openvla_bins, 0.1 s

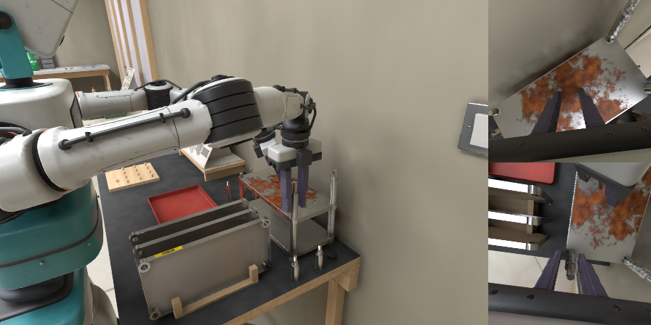R 130 108 761, 5 92 38, 88 -22 42, 36. L 130 68 923, 40 84 37, 5 38 -92, 37. Base. Camera 582, -5 -92 -38

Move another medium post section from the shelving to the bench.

128 128 128 128 128 128 0 128 128 128 128 128 128 74 128 128 128
